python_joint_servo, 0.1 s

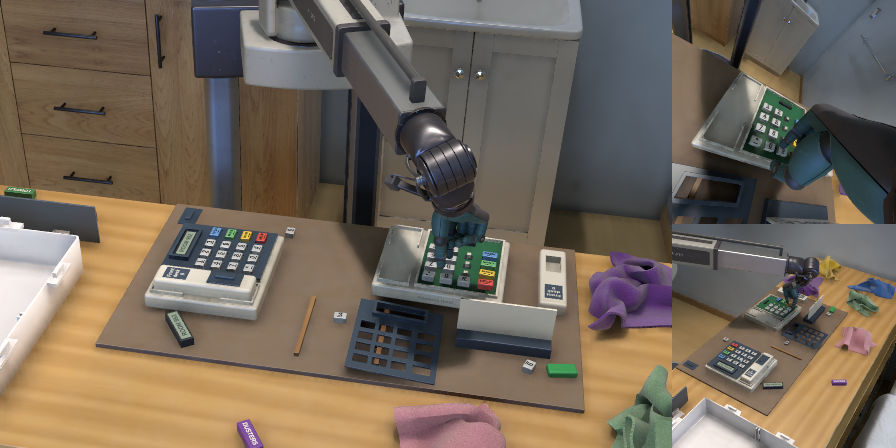R joints -11 86 255 22 -107 -133, 690 174 108, 10 -7 -99, -82 56 -12, 7, tips 15 29 122, 15 66 123, 6 37 87, -9 31 78, -18 32 70. Torso joints 711. Base. Camera 1986 -190 1025, -83 12 -54, 12 99 3
arm.servo_j([-0.189, 1.501, 0.255, 0.378, -1.867, -2.313])
arm.gripper.move(0.007)
arm.move_thumb(0.015, 0.029, 0.122)
arm.move_index(0.015, 0.066, 0.123)
arm.move_middle(0.006, 0.037, 0.087)
arm.move_ring(-0.009, 0.031, 0.078)
arm.move_little(-0.018, 0.032, 0.070)
torso.move(0.711)
base.move(0.000, 0.000, 0.000)

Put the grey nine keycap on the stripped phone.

arm.servo_j([-0.194, 1.511, 0.266, 0.492, -1.757, -2.006])
arm.gripper.move(0.008)
arm.move_index(0.015, 0.067, 0.123)
arm.move_little(-0.018, 0.032, 0.071)
